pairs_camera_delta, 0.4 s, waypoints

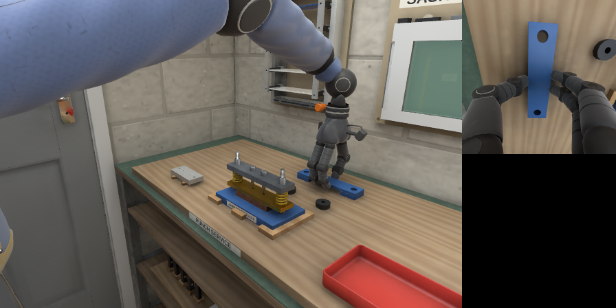R 279 68 875, -2 95 31, -78 18 -59, 38, tips 0 -30 176, 15 30 178, -15 30 178. Camera 1170, -2 -94 -34

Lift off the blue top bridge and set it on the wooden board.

position x=+0 y=+3 z=+1 rotation rx=-0.1 ry=+0.0 rz=+0.0 grip=+7 thumb thumb_x=+0 thumb_y=-4 thumb_z=+0 index index_x=+0 index_y=+4 index_z=+0 middle middle_x=+0 middle_y=+4 middle_z=+0
